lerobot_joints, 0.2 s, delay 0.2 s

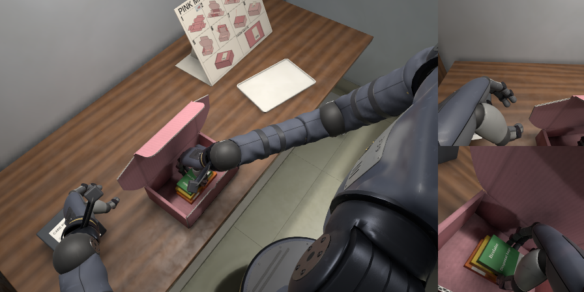R joints 29 4 -64 88 -5 -80 63, 485 61 831, 0 0 -100, 100 3 0, 51, tips 15 12 124, 24 79 125, 6 78 125, -10 42 58, -22 41 52. L joints 14 58 -23 102 67 -37 44, 555 281 970, 14 -65 -74, -98 -21 0, 38, tips 15 -21 124, 24 -74 125, 6 -74 125, -10 -40 66, -22 -39 60. Torso joints 789. Base. Camera 136 355 1648, 36 -43 -83, -78 -63 -2
{"right_j1.pos": 28.7, "right_j2.pos": 4.3, "right_j3.pos": -63.7, "right_j4.pos": 88.3, "right_j5.pos": -5.2, "right_j6.pos": -79.8, "right_j7.pos": 63.4, "right_grip.pos": 53, "right_thumb_x.pos": 15.1, "right_thumb_y.pos": 12.3, "right_thumb_z.pos": 124.5, "right_index_x.pos": 23.9, "right_index_y.pos": 78.6, "right_index_z.pos": 125.4, "right_middle_x.pos": 6.4, "right_middle_y.pos": 78.3, "right_middle_z.pos": 125.4, "right_ring_x.pos": -10.4, "right_ring_y.pos": 42.2, "right_ring_z.pos": 57.6, "right_little_x.pos": -21.8, "right_little_y.pos": 41.4, "right_little_z.pos": 51.8, "left_j1.pos": 13.5, "left_j2.pos": 57.9, "left_j3.pos": -23.4, "left_j4.pos": 102.1, "left_j5.pos": 67.4, "left_j6.pos": -36.9, "left_j7.pos": 44.4, "left_grip.pos": 39, "left_thumb_x.pos": 14.6, "left_thumb_y.pos": -20.8, "left_thumb_z.pos": 124.0, "left_index_x.pos": 23.6, "left_index_y.pos": -73.5, "left_index_z.pos": 125.4, "left_middle_x.pos": 6.4, "left_middle_y.pos": -73.6, "left_middle_z.pos": 125.3, "left_ring_x.pos": -9.8, "left_ring_y.pos": -40.2, "left_ring_z.pos": 65.7, "left_little_x.pos": -21.6, "left_little_y.pos": -38.8, "left_little_z.pos": 59.9, "t1.pos": 789.2, "forward.pos": 0.0, "left.pos": 0.0, "turn_left.pos": 0.0}

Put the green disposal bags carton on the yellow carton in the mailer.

{"right_j1.pos": 28.7, "right_j2.pos": 4.3, "right_j3.pos": -63.7, "right_j4.pos": 88.2, "right_j5.pos": -5.2, "right_j6.pos": -79.8, "right_j7.pos": 63.4, "right_grip.pos": 62, "right_thumb_x.pos": 15.4, "right_thumb_y.pos": 7.1, "right_thumb_z.pos": 124.5, "right_index_x.pos": 23.4, "right_index_y.pos": 83.4, "right_index_z.pos": 125.4, "right_middle_x.pos": 6.4, "right_middle_y.pos": 83.0, "right_middle_z.pos": 125.6, "right_ring_x.pos": -10.1, "right_ring_y.pos": 42.0, "right_ring_z.pos": 57.5, "right_little_x.pos": -21.2, "right_little_y.pos": 40.6, "right_little_z.pos": 52.5, "left_j1.pos": 13.6, "left_j2.pos": 57.9, "left_j3.pos": -23.5, "left_j4.pos": 102.1, "left_j5.pos": 67.4, "left_j6.pos": -36.9, "left_j7.pos": 44.4, "left_grip.pos": 69, "left_thumb_x.pos": 14.6, "left_thumb_y.pos": -6.2, "left_thumb_z.pos": 124.0, "left_index_x.pos": 23.6, "left_index_y.pos": -86.9, "left_index_z.pos": 125.3, "left_middle_x.pos": 6.4, "left_middle_y.pos": -86.9, "left_middle_z.pos": 125.1, "left_ring_x.pos": -9.8, "left_ring_y.pos": -40.3, "left_ring_z.pos": 65.2, "left_little_x.pos": -21.4, "left_little_y.pos": -38.8, "left_little_z.pos": 59.9, "t1.pos": 789.2, "forward.pos": 0.0, "left.pos": 0.0, "turn_left.pos": 0.0}
